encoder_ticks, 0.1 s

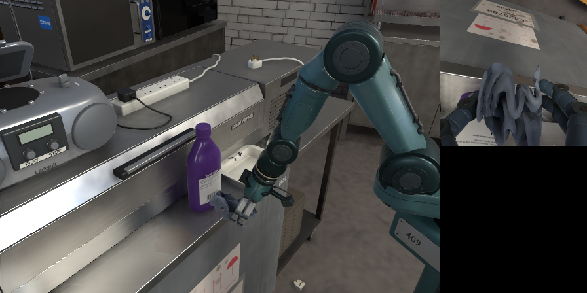R joints 42 6 26 136 -8 -5 -85, 383 -329 79, 26 -27 -93, 71 71 -1, 56, tips 0 -38 121, 10 32 124, -10 34 123. Torso joints 747. Camera 706 253 670, -35 -78 -52, -91 41 0
2525,2113,2349,3597,1959,1993,1082,56,0,-38,121,10,32,124,-10,34,123,747

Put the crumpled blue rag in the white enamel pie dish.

2716,1949,2316,3637,1856,1987,1172,42,0,-13,116,10,8,119,-10,17,120,747
